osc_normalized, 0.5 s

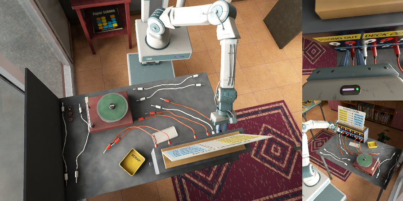R 710 236 76, 56 7 -83, 11 -99 -1, 21. Camera 881 -194 1020, -37 9 -93, 12 99 5

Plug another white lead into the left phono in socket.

[-0.120, -0.002, 0.110, -0.001, 0.001, 0.071, 0.58]
